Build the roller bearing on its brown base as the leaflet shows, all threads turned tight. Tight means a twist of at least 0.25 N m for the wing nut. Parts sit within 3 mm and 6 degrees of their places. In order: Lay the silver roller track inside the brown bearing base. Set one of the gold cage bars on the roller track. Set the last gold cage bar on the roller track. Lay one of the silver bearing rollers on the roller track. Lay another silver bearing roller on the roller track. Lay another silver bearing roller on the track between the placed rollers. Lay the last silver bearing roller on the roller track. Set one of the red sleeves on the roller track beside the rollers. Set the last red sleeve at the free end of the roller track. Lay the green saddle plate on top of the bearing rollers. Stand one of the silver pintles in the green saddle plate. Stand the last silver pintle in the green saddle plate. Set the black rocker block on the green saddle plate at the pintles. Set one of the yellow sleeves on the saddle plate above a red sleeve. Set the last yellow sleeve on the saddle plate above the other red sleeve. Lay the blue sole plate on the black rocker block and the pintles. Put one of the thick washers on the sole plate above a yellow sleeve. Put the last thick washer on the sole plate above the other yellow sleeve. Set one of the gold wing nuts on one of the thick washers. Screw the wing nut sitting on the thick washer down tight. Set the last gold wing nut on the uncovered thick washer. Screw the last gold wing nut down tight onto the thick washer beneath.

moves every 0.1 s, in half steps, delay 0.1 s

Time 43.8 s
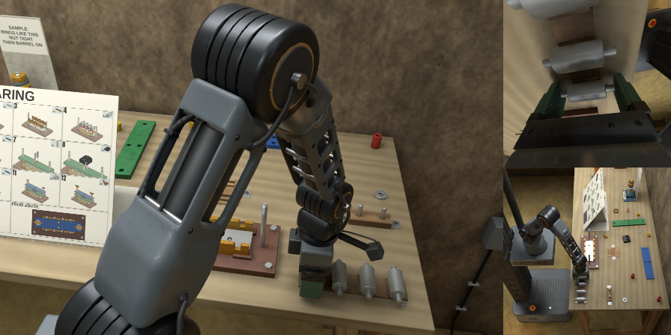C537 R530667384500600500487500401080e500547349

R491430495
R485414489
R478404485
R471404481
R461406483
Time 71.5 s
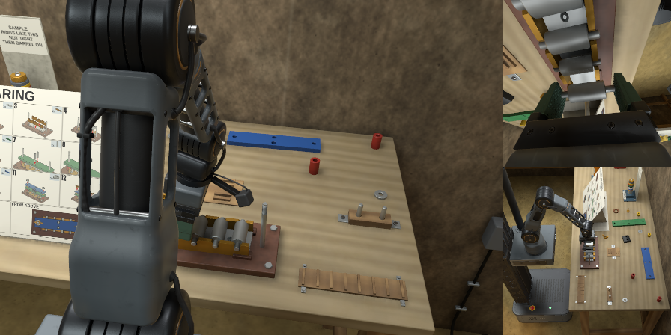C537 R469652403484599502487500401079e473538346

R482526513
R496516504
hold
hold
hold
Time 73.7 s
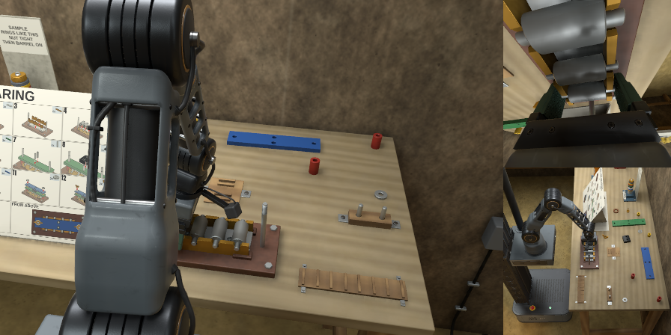C537 R465662406483598502487500401088e472544357

hold
hold
hold
R500480500
R504460504
R526454519500492494500
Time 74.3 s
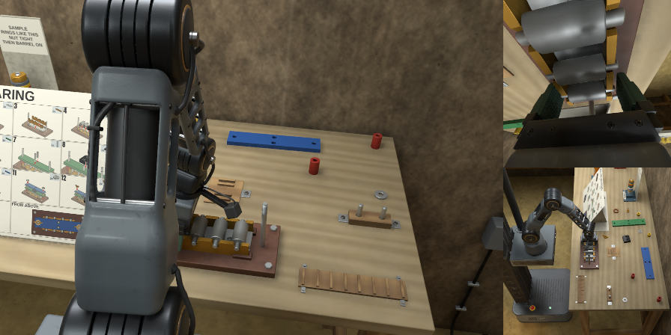C537 R465661406483598502487500401088e471543356

R553458540498484487460
R570466557498480482460
R577474561499478480460
R579480562501476479464
R580484563502476480500
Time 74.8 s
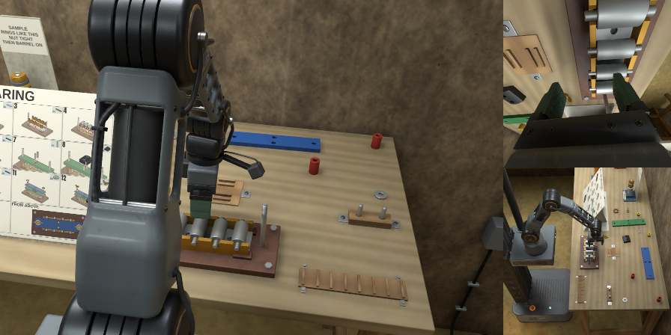C537 R479650417494600500501500400073e474543356

R582488565503476479500
R582492565503476479500
R580496566505476480500
R580500566506476479500
R582504568506476479500
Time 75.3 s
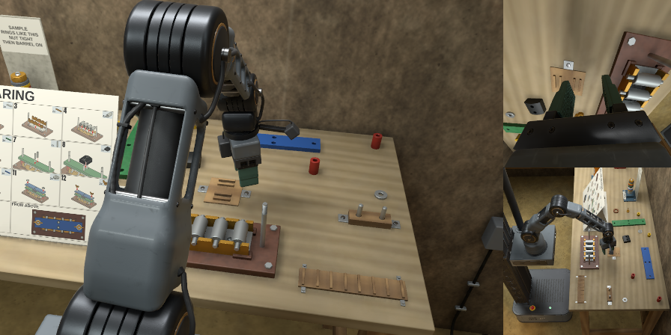C537 R503647436515599504526500403046e481553366

R582506568508476480500
R581510569509474481500
R579514568509474481500
R578518566509476481500
R573522565511478483500
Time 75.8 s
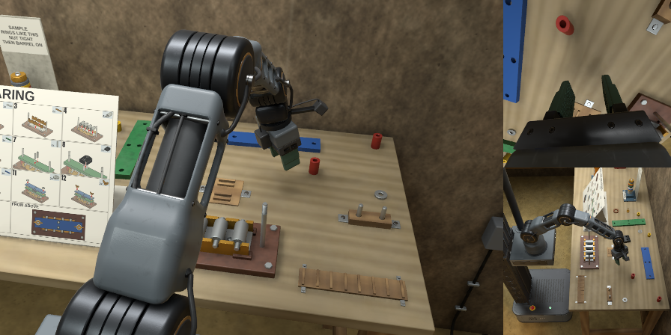C537 R523649453529595514545500411046e487563374

R563520556511480485500
R553518546511482488500
R538514532508486491500
R523510522505492494500
R510504512
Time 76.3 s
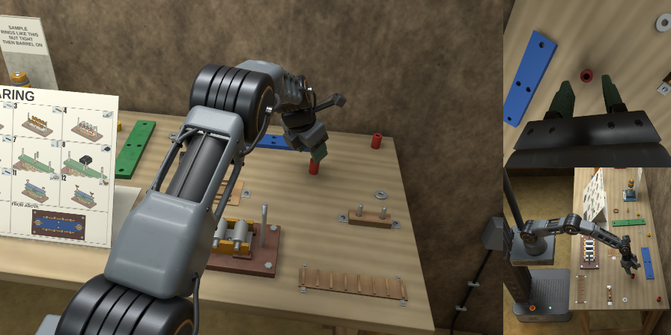C537 R538653466536589527560500420046e494576380

R503502506501498499500
hold
hold
R497516497
R496534496
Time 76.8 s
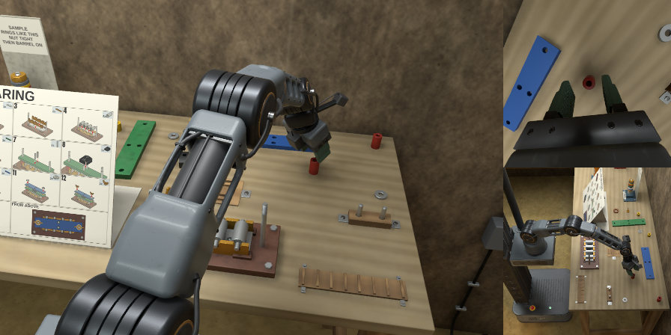C537 R540654468537588529561500421046e495577381

R497546497
R499546499
R500538500
R500526500
R500512500
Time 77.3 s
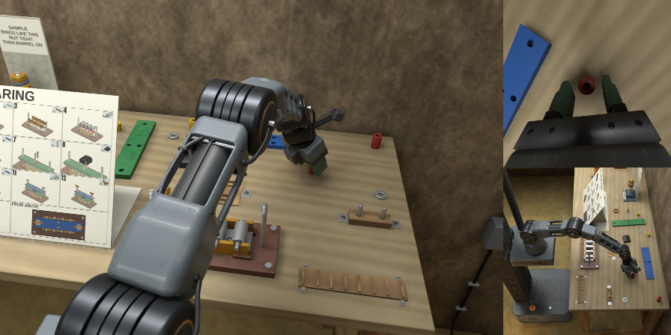C537 R539665468537588529561500421046e495582383

hold
R500500500
R500500500500500500468
hold
hold
hold
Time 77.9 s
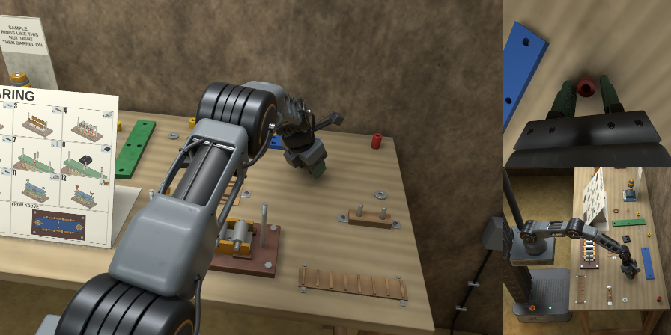C537 R539666468537588529561500421037e495583383

hold
hold
hold
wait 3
R497480497
R488462492
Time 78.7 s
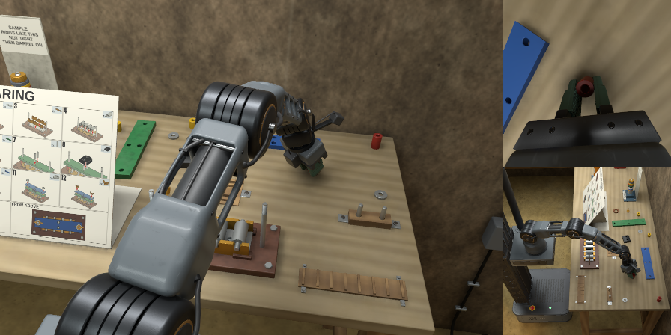C537 R539665467537588529561500421023e495582382

R462456473500498500500
R436464454500494500500
R421468446500494500500
R419470444500494500500
R419470444500492500500
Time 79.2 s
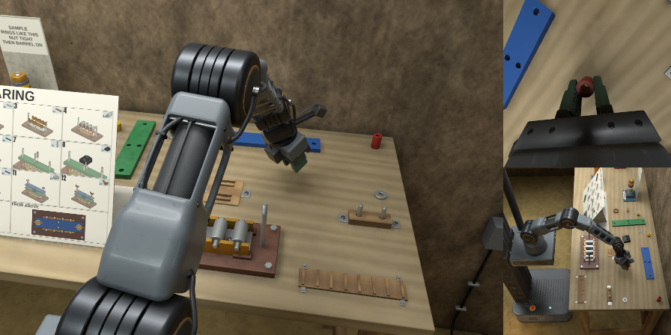C537 R523655456536588531564500423023e487562374

R417468442499492501500
R417468442499494501500
R416470444500494500500
R416470444500494500500
R419470444499492501500
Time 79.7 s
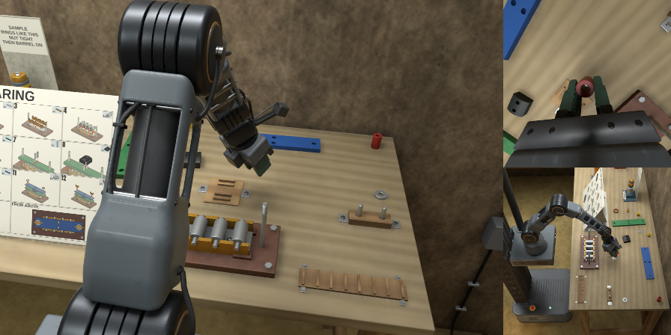C537 R503648442534588533569501428023e478550364

R419470444497492500500
R417470442500494500500
R416470444500494500500
R417470442499492501500
R419470444499492501500
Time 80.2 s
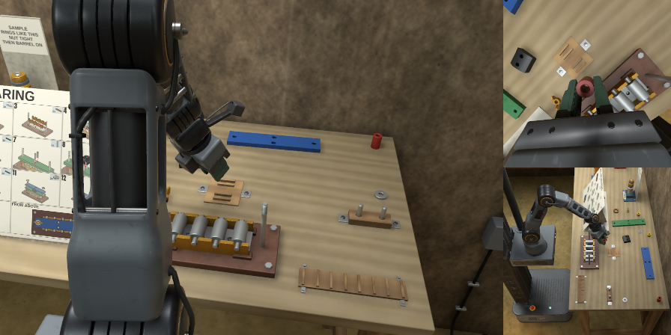C537 R479639425531588535574500433023e467537345

R419468444500494500500
R417470445500494500500
R419472447500494500500
R427476452499494501500
R442486460499494501500
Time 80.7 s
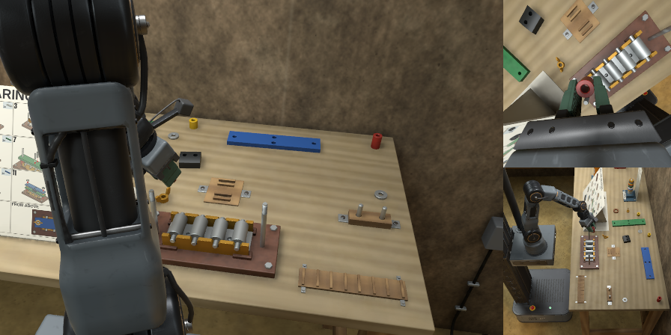C537 R458631410529588537578501438023e464533330

R464502475
R483514489
R494514497
hold
R500500500
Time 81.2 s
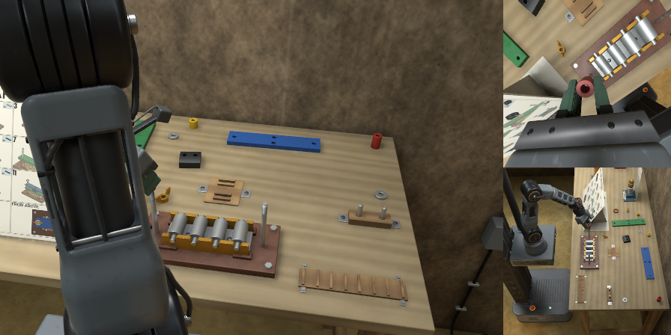C537 R453633406528588537579500439023e463533329

hold
hold
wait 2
R501502501
R503506500499498499500
R503508500
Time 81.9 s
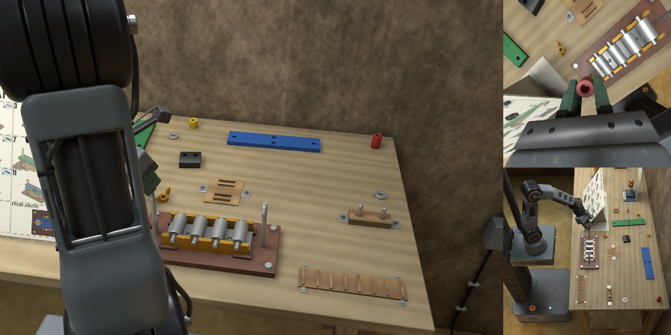C537 R453633406529588537579500439023e463533329

R500510500500500500500
R500510500
R500510500
R500510500
R500510500
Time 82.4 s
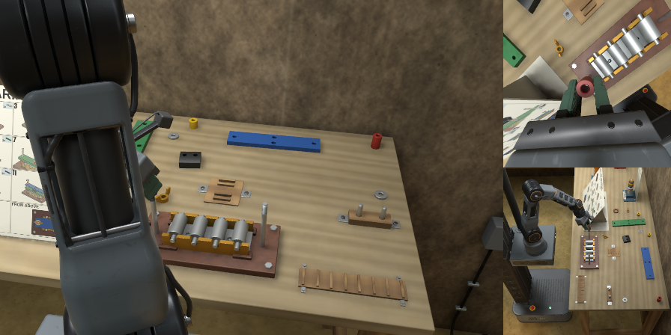C537 R453636406529588537579500439023e462533332

R500510500
R500510500
R500510500
R500508500
R500508500
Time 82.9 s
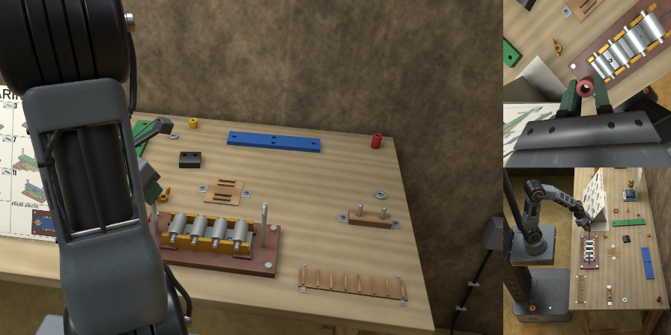C537 R453639407529588537579500439023e461534334

R500510500
R500510500
R500508500
hold
hold
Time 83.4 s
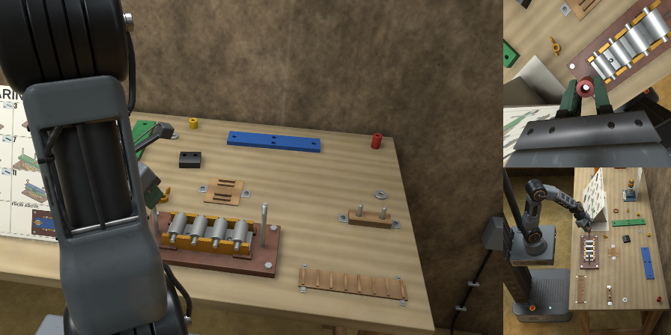C537 R453642407529588537579500439023e460535336

hold
R500520500
R500542500
R499556501
R499560501
R499560501
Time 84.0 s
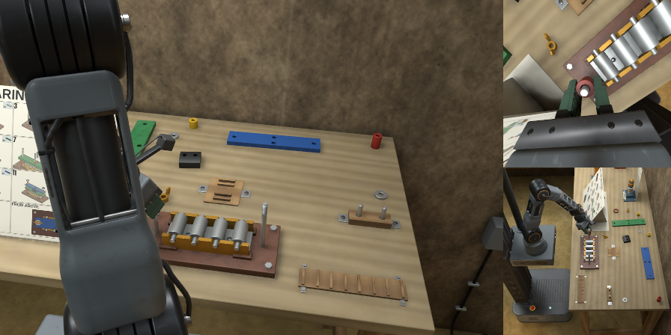C537 R453651407529588537579500439023e457538345

R499554501
R499540501
R499528501501500501510
R499514501500500500508
hold
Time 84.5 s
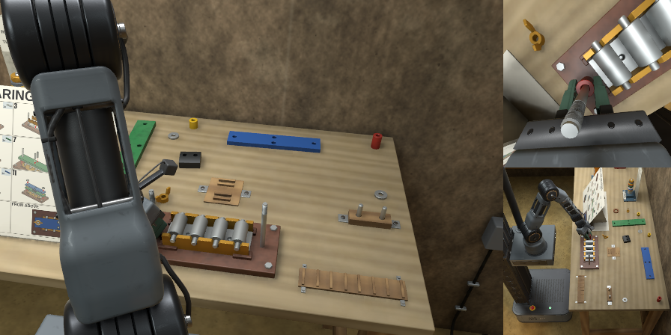C537 R453662407528588537579500439023e454543352

R500500500500500500500
hold
hold
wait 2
R501494499
R500482500e500482500
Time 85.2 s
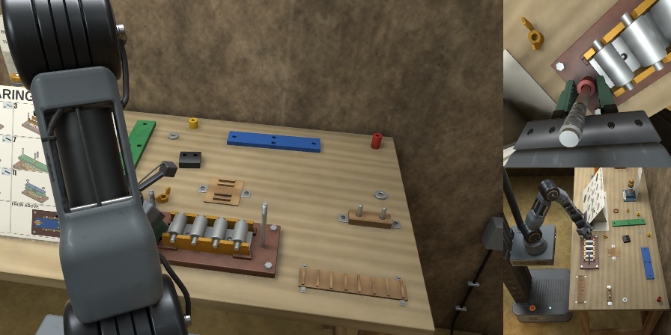C537 R453662407528588537579500439031e454543353

R500466500e500464500
R500454500e501454499
R500450500e503452494
R500452500e501454496
R500464500e499462504
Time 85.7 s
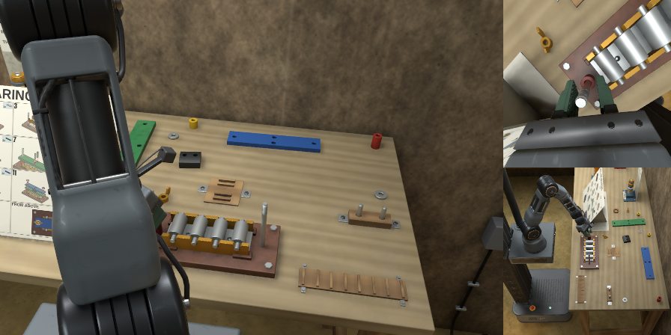C537 R453653407528588537579500439031e454534351

R500482500e496476510
hold
hold
hold
hold
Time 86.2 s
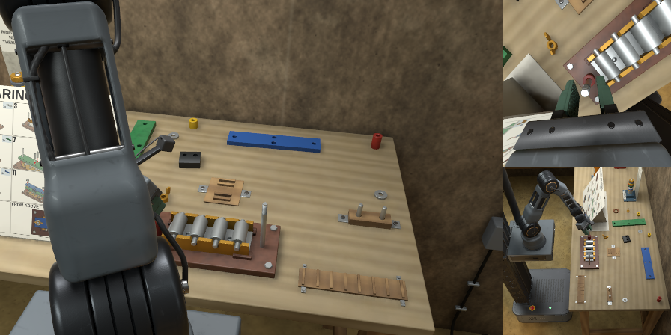C537 R453648407528588537579500439031e453529353

R500476500
R503452500
R513434504
R529430510501502499515
R559452525503504497500
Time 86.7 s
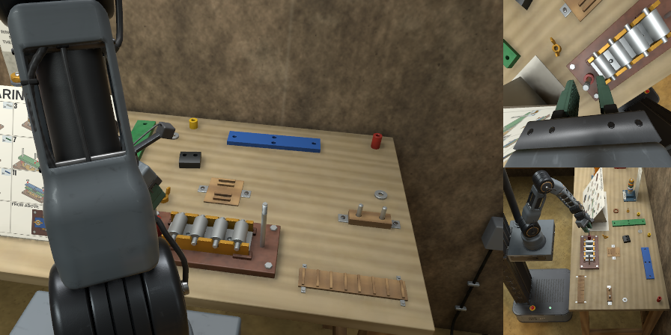C537 R455637407528588538579501439031e459523343

R586480536503504497500
R601496544503506497500
R602500543504506496500
R601500541505506494500
R601498541504506496500
